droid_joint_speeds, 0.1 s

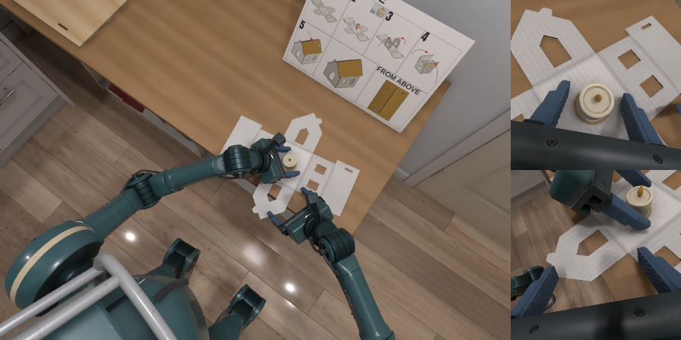R joints 60 53 -64 115 -93 54 -17, 457 -87 823, 24 68 -70, 94 -34 -1, 101. L joints 42 8 -40 96 -152 77 10, 566 -25 801, 56 -43 -71, -61 -79 0, 64. Torso joints 251. Base. Camera 251 -123 1765, 24 16 -96, 56 -83 0

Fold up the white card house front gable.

[0.01, -0.03, 0.00, -0.03, 0.03, 0.02, -0.06, 0.09, 0.17, -0.03, 0.15, -0.02, 0.34, 0.18, -0.04, 0.42, 0.000, 0.000, 0.000, 0.00]
